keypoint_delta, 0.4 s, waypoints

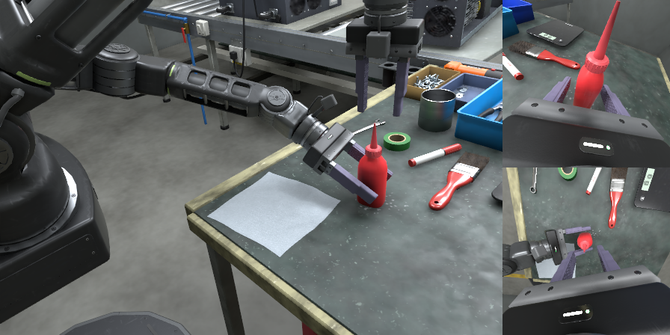R 190 324 663, 0 100 0, 88 0 -48, 50. L 192 492 656, 71 50 -50, -58 0 -81, 70. Camera 538, -6 54 84, 99 12 0

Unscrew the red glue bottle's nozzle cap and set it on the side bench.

R500500500 L500500500504499507495500494
